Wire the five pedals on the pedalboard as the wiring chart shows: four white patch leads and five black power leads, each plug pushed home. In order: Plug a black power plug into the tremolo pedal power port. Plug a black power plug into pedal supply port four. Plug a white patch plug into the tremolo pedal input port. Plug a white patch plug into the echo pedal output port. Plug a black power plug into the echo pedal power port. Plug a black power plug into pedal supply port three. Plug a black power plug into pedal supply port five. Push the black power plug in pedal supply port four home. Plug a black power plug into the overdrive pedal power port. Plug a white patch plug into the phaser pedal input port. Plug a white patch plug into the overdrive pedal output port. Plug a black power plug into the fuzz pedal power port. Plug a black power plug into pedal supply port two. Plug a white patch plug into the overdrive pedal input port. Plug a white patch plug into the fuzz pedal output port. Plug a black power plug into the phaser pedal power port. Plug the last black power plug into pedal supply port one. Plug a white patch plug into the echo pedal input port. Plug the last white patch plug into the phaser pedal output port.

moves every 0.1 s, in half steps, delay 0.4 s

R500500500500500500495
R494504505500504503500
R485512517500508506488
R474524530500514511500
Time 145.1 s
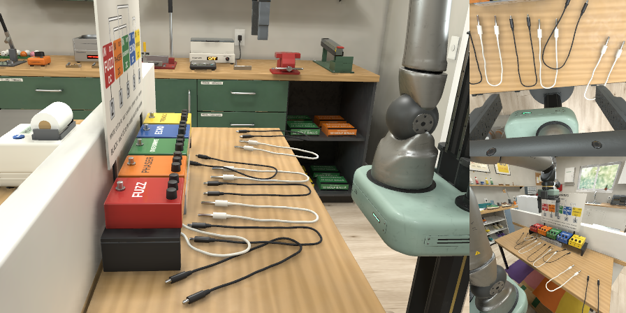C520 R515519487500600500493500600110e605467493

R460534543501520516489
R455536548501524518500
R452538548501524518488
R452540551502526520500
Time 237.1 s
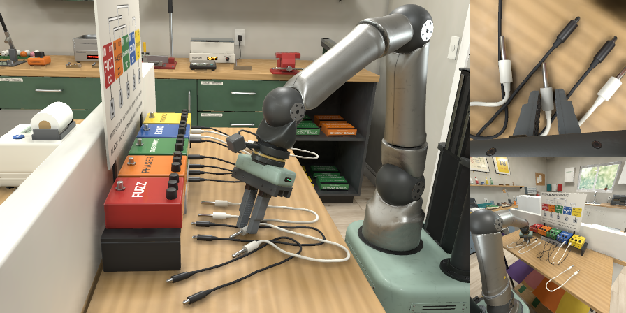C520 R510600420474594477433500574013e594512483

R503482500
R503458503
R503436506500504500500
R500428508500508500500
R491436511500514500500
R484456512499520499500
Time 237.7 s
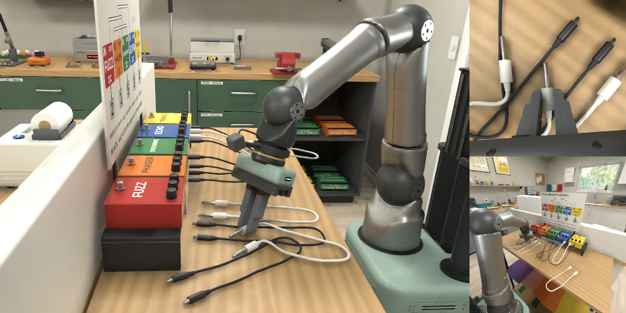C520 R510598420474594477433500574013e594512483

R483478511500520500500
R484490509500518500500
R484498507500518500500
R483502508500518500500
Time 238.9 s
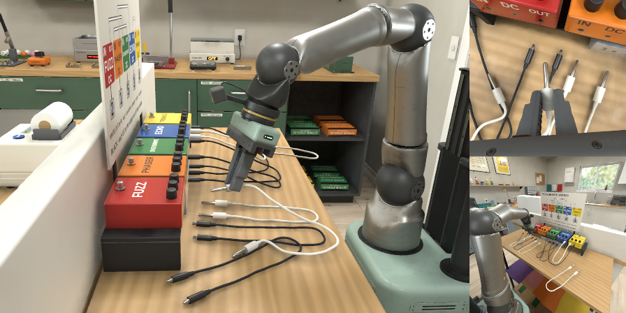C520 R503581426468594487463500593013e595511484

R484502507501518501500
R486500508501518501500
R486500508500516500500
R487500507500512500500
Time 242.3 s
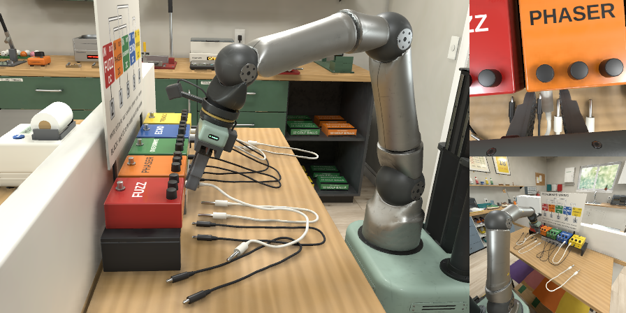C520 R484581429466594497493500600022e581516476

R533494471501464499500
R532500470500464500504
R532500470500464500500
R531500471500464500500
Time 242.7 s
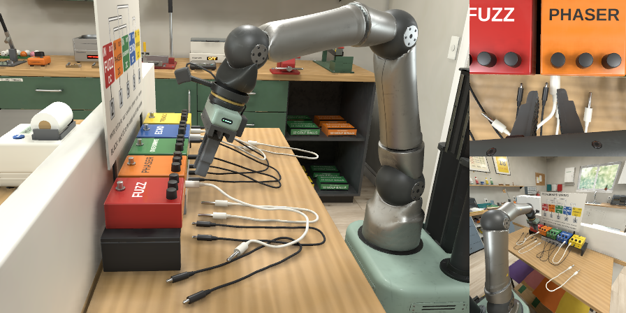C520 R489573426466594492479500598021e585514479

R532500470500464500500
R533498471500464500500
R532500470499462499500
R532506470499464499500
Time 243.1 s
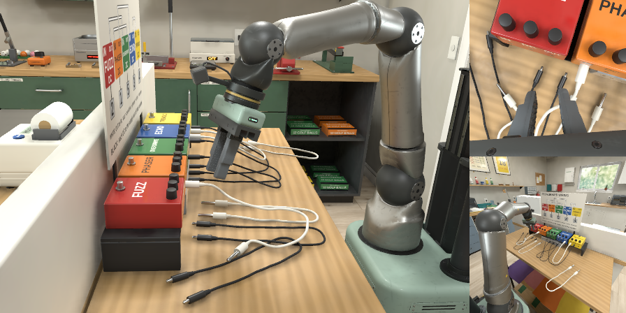C520 R496572419470594484453500588025e588513480

R529516470500466500500
R522542471500470500500
R515568475501478499500
R506566483500488500500
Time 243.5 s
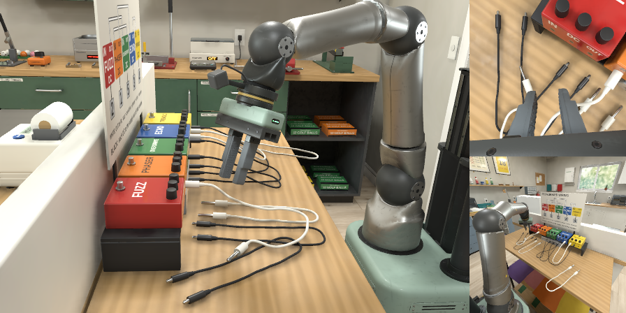C520 R503572413475594476430500571025e590512481

R500548492
R499524499
R500508500
R500500500
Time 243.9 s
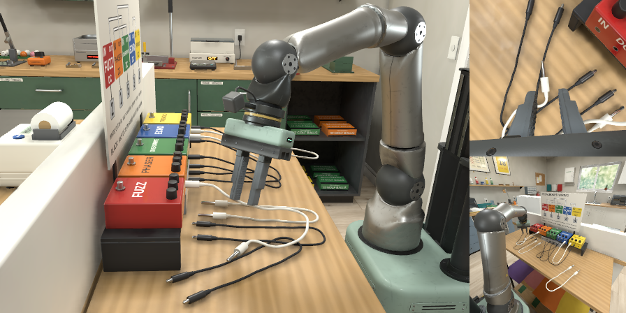C520 R508581407482594472416500554025e589513480

hold
hold
hold
R499514499
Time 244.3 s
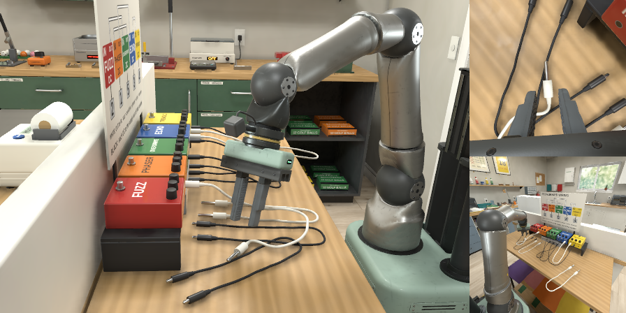C520 R509588405482594471415500553025e587513479

R497530497
R497542494
R497546494
R497540494
R499528496
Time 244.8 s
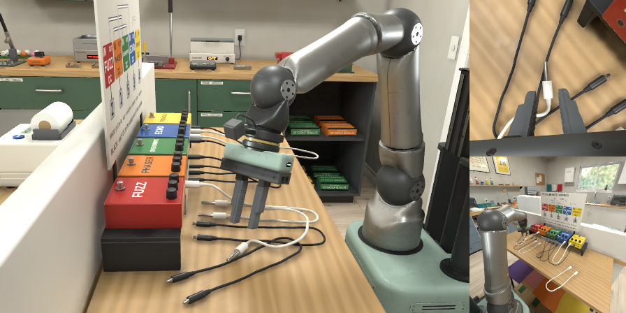C520 R508590405482594471415500553025e587514479

R499514499500502500500
hold
hold
R500502500500500500475
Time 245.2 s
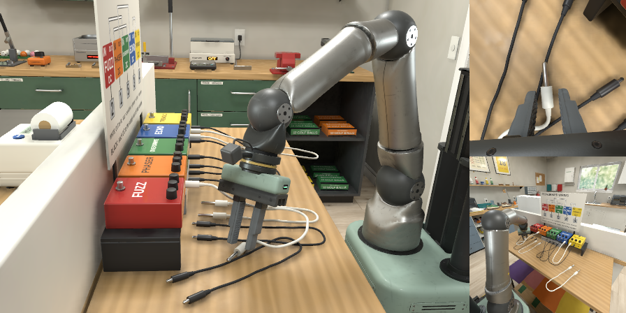C520 R508599404482594471415500553025e584515477

hold
hold
hold
hold
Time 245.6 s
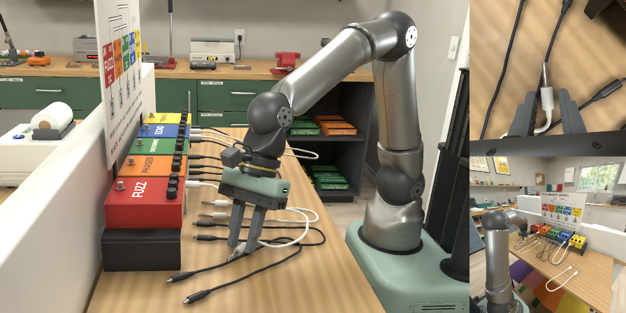C520 R508600404482594471415500553025e583515477

hold
R499486501
R500468503
R503446506
R504432504
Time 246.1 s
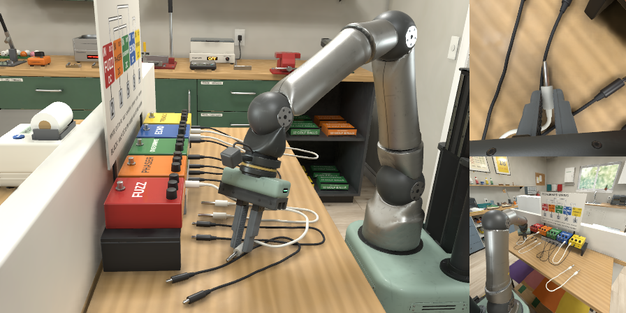C520 R508600404482594471415500553013e583515477

R504428504
R503432506
R501444504
R501462501
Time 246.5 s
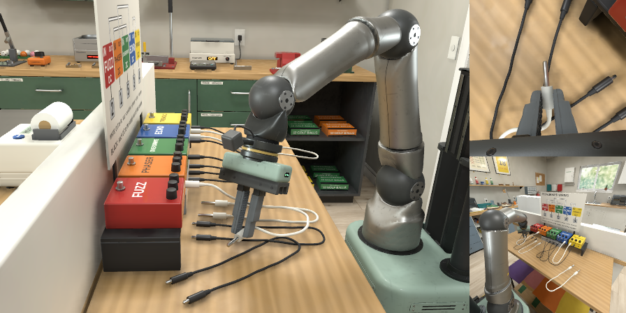C520 R508591405481594471415500553013e585514478

R501482501
hold
hold
R495500518500508500500
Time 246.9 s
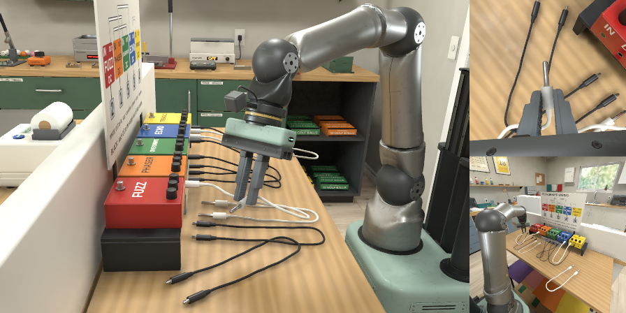C520 R508577406482594471415500553013e589513480

R489500541500516500500
R482498566500524500500
R480500584501532499500
R480500593501536499500
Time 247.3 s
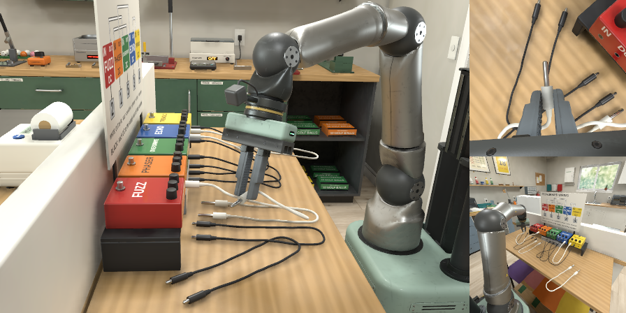C520 R509576406482594471416500554013e589513480

R477500593500538500500
R476500594500538500500
R477500596500538500500
R476500594501538501500
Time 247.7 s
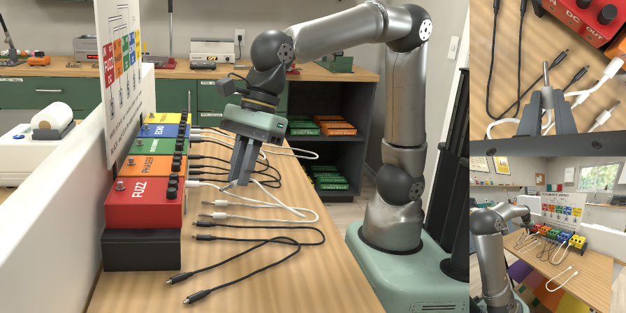C520 R505576422476594476429500570013e594511484

R477500593503536500500
R477500593501536499500
R479500594500538500500
R479506588500536500500
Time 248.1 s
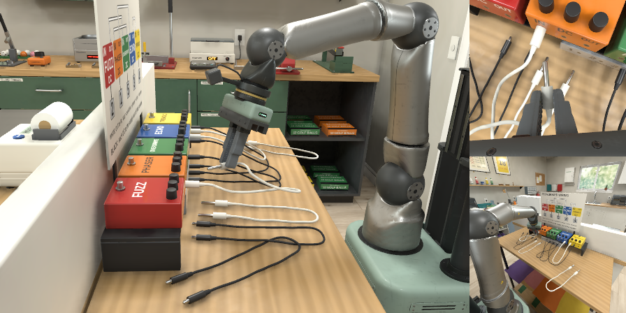C520 R500576443470594483453501588013e599510489

R478512576500530500500
R481524550500520500500
R488530525501510501500
R493520510
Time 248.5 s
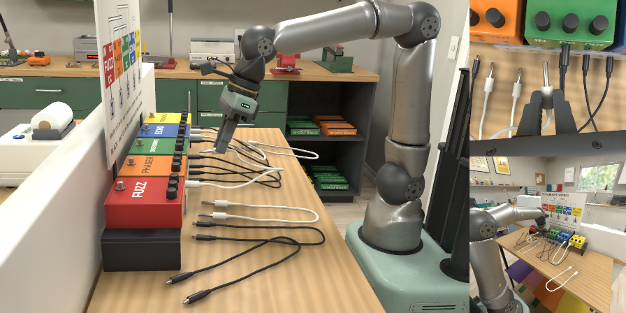C520 R495576464467594492479501598013e601510491

hold
hold
R500500500
hold
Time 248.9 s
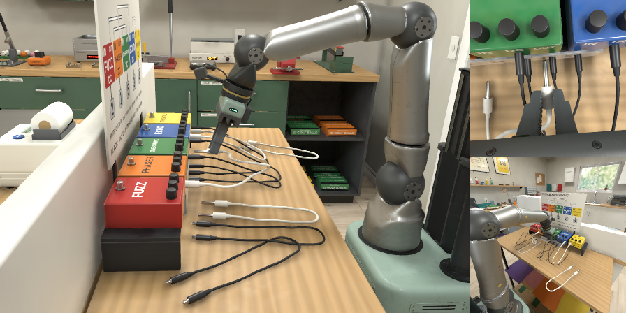C520 R491581473466594497492500600013e599510491

R492500500
R480500499
R476500498
R476500498
R475500499
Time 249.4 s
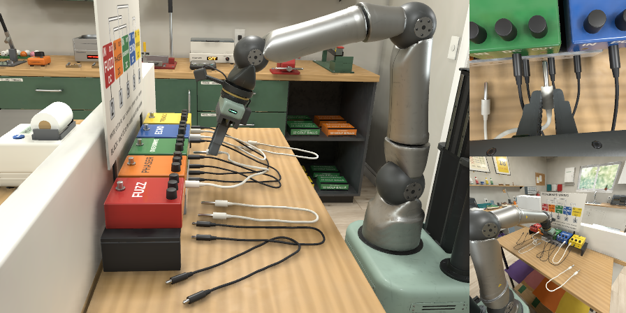C520 R491581474466594497492500600013e599510491

R475500499
R472498499
R472498499
R466500499
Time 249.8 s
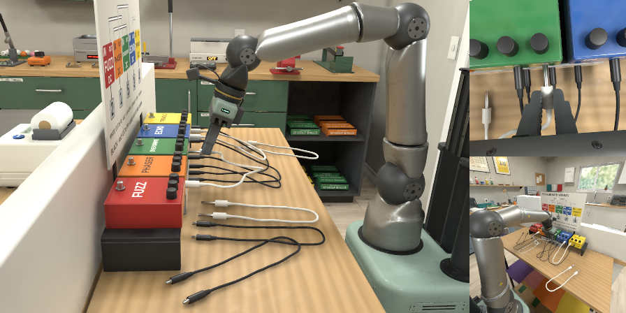C520 R487581473466594497492500600013e594511490

R469500499
R476500501
R482500501
R494500500
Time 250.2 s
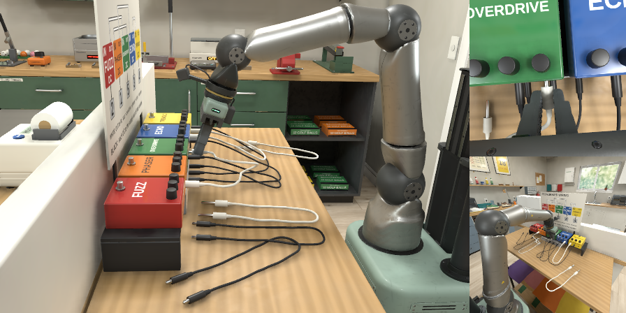C520 R482581473467594497492500600013e589512489

R504500502500500506500
R507500502
hold
hold
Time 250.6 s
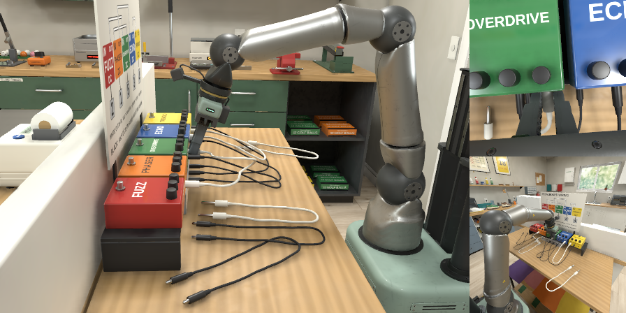C520 R480581473468595497492500600013e587513489

R506500503501500499514
R504496502501500499508
R506478497
R510464488
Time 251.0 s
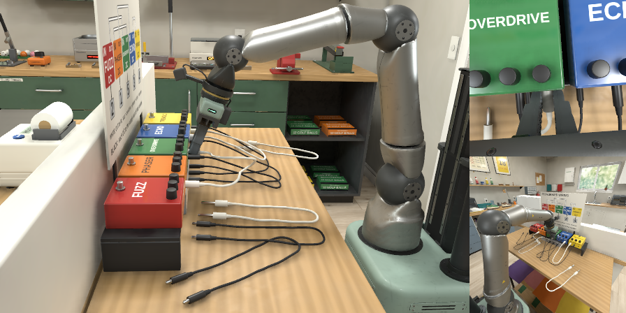C520 R480581473465594497492500600013e589512489

R518464458500504500500
R521474426
R521486406500504500500
R521496400500506500500
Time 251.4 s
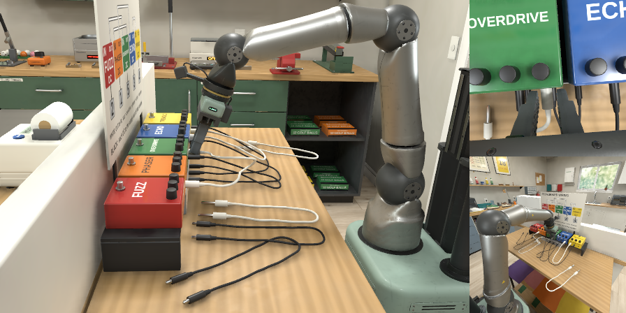C520 R481579473466594498492500600021e590512489

R520500396499506499500
R520500396499504499500
R519500397500504500500
R522502397500506500500e481508460
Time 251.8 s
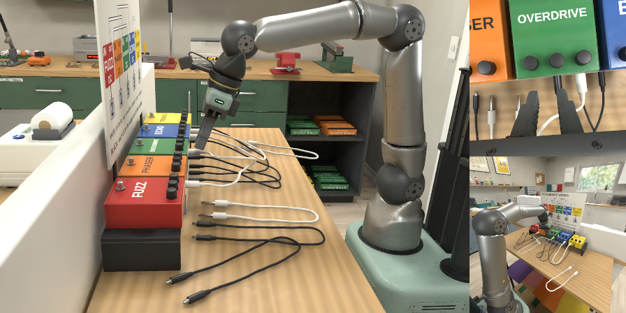C520 R485573459465594498495500600021e591512487

R522502397500506500500
R520508402500504500500
R508538429
R498566458500502500500
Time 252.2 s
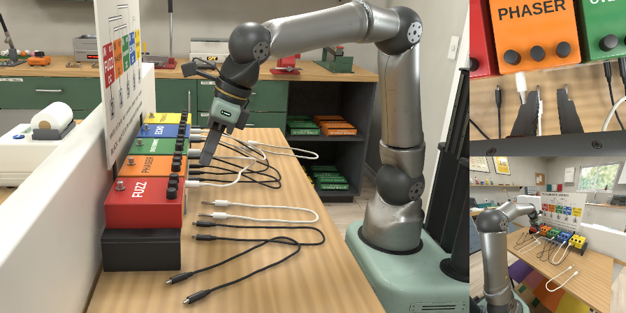C520 R490573435466594500499500600021e588513482

R495564480
R495546494
R499524501
R499508501
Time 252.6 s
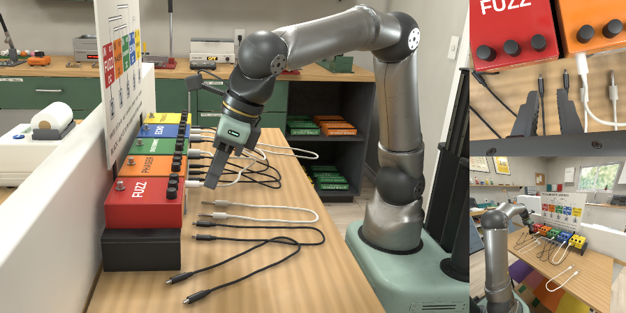C520 R493577415466594501503500600021e583516472

hold
hold
R497514500
R497530500
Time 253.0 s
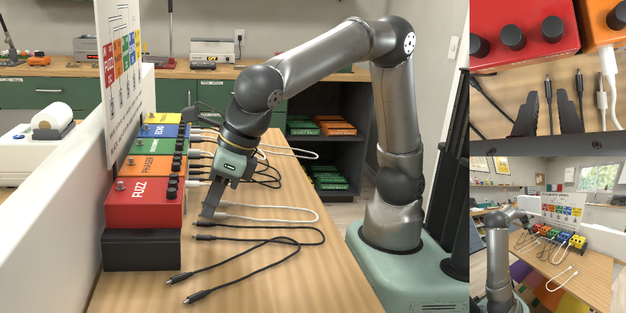C520 R492588413466594502504500600021e580517470

R494542500
R493546501
R493540501
R496528501
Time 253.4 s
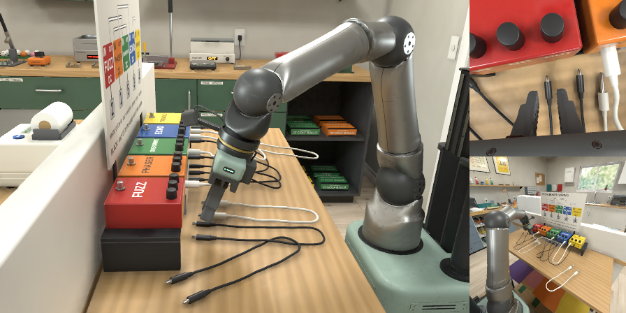C520 R492590413466594501503500600021e580517470

R499514501
hold
hold
R500500500500500500479
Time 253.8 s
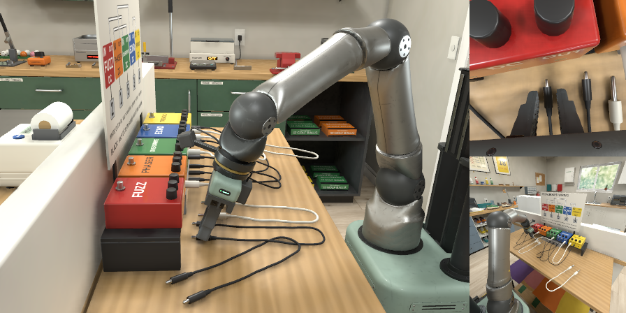C520 R491599413466594501503500600021e578519468

hold
hold
hold
R501490499
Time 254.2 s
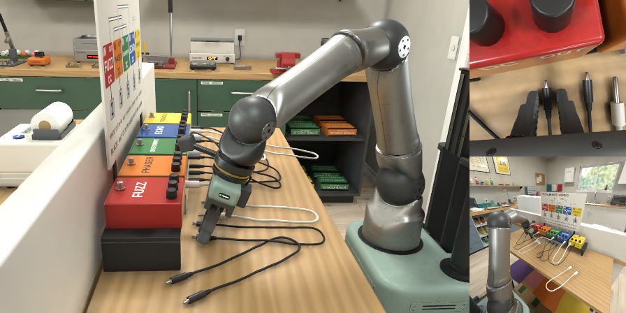C520 R491600413466594501503500600018e577519468

R503472500
R504450499
R506436497
R504432493500496500500
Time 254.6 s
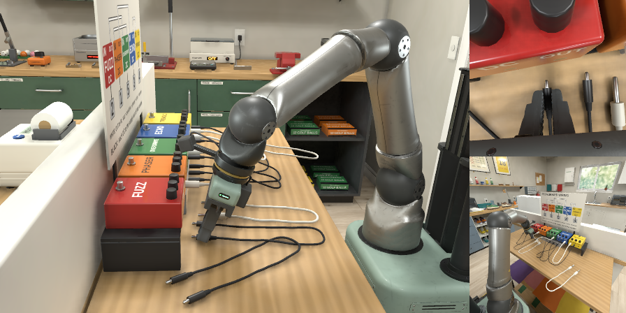C520 R491600413466594501503500600009e577519468

R502440487500490500500
R498460486500486500500
R495484486500486500500
R493498490500492500500
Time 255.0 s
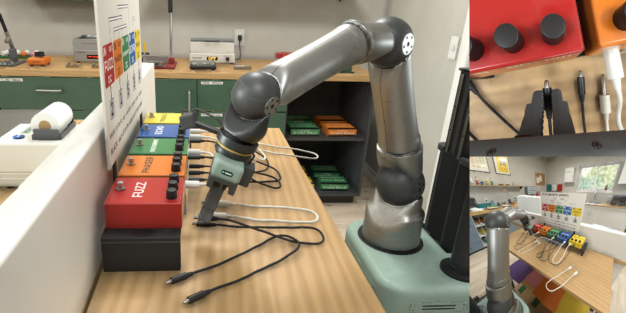C520 R492588413466594501503500600009e579518469

R496502496
hold
hold
hold
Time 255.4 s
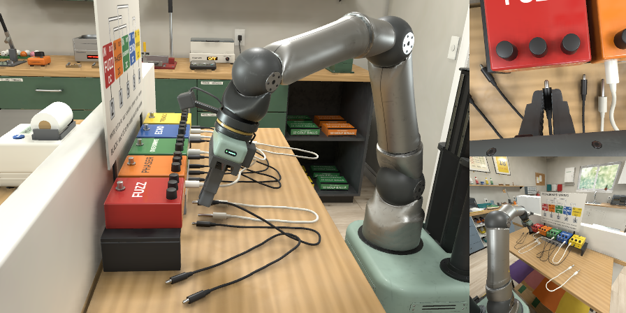C520 R491581410466594498494500600009e580517470

R492500500500498500500
R483500499
R477500499
R479498498
R479500498
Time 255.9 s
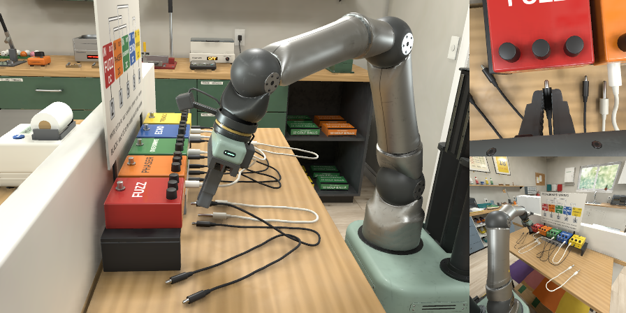C520 R491581409466594498493500600009e579518470

R479500501
R482500501
hold
R496498501
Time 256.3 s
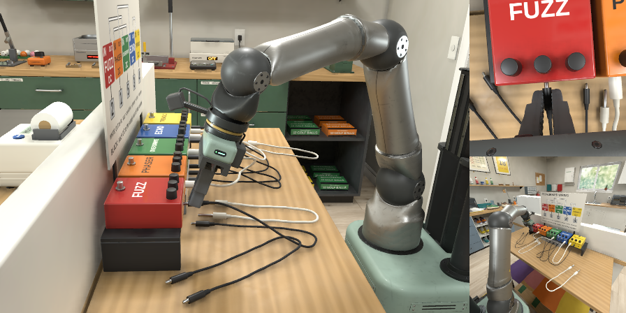C520 R487581409466594497492500600009e576519468

R500498503
R501498501
hold
hold
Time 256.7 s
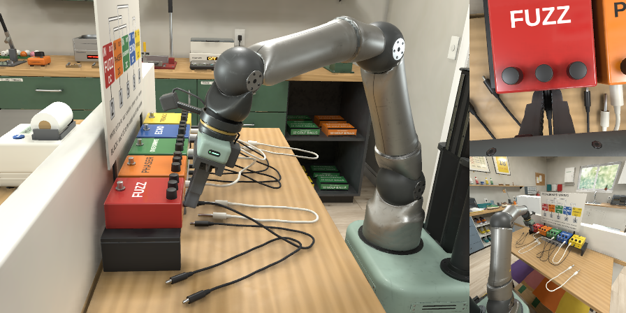C520 R485581409467595498492500600009e574520467

R500498503500502500515
R500498503500502500509
hold
hold
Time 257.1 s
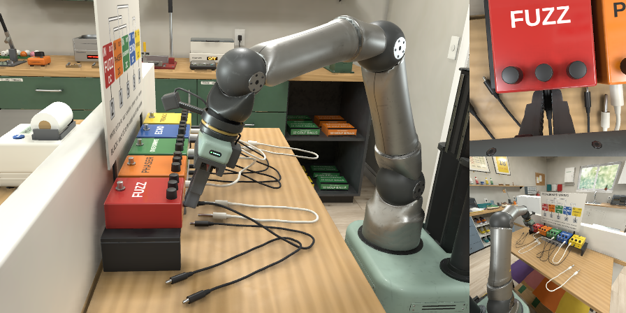C520 R485581409466594497492500600009e575520468

R503492500
R507476502
R518466513500500497516
R533464532500502489500
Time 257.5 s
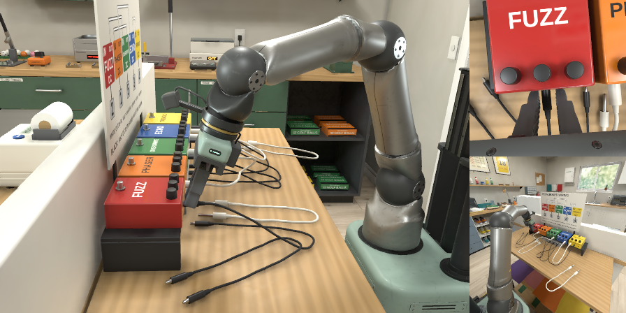C520 R485581409466594498493500600018e575519468

R542474551501504483520
R545492559502504482500
R542502556501504483509
R531502542500504486500
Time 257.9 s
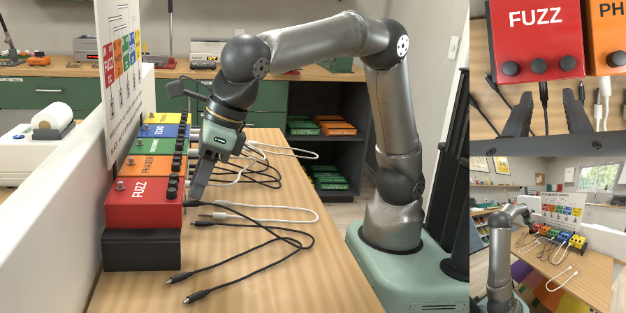C520 R488575411468595498493500600034e577518469

R518500525
R507502510502500496500
hold
hold
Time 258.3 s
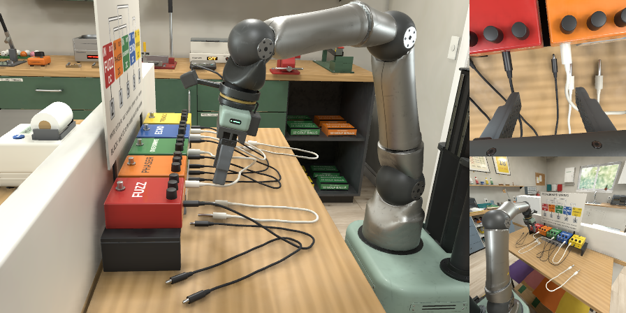C520 R498573424480598499497501600063e583515476

hold
R503504492500500508483
R505512482499500517460
R504526477499498523475
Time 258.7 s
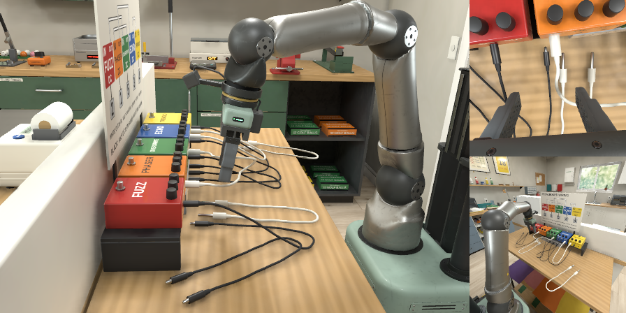C520 R499574426483599499497500600063e584514477

R495542480499496523500
R483556494498498516500
R470568509
R463574516
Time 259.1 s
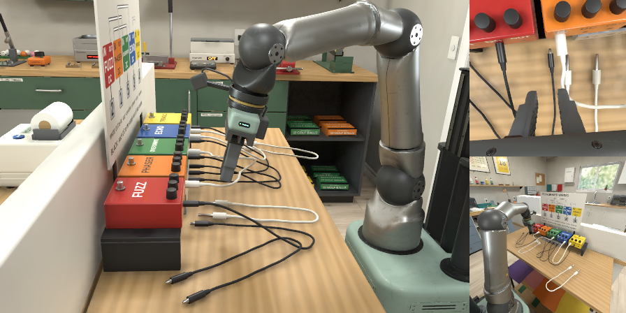C520 R500576423474597499497500600021e586514478

R464570517
R470556515
R480540511
R489522505
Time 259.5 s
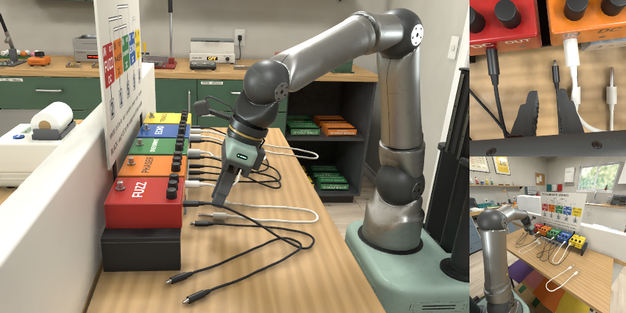C520 R495589423466594498495500600021e587514477

hold
hold
R498504504499500499480
hold
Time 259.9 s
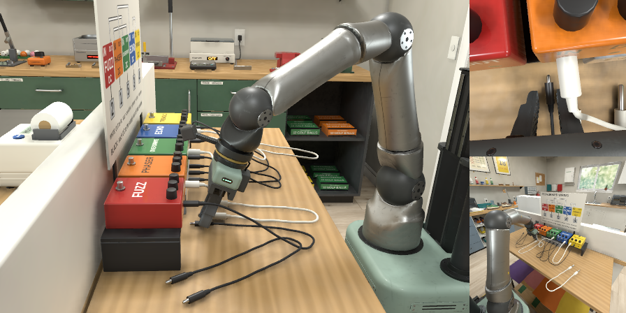C520 R490599425465594499496500600021e581516475

R497504503
hold
R499500501
R507484502
R518462502
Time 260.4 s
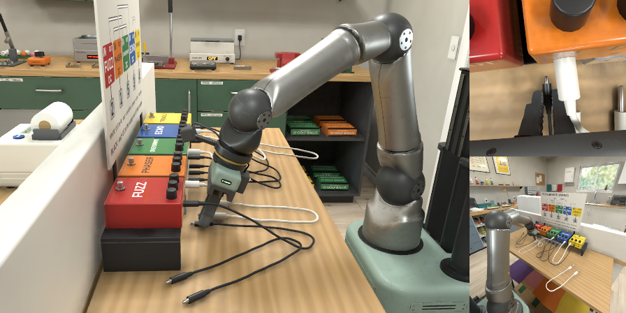C520 R490599425465594499496500600010e581516475

R527436502
R528418504
R522410506
R509414516
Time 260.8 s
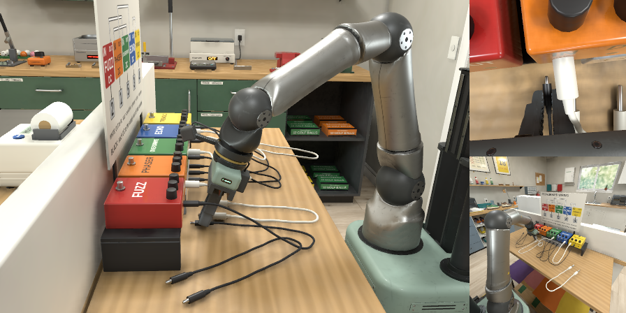C520 R490598425466594498496500600009e581515475

R496434545501498499500
R486462579501496499500
R481490597
R482514594500498500500
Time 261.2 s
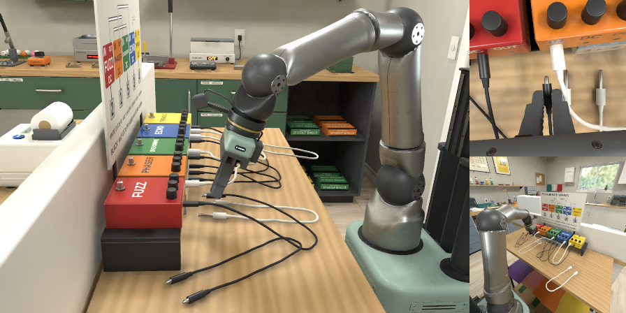C520 R496582426466594498496501600009e588513479

R484548567
R487574539
R488576522
R488562519
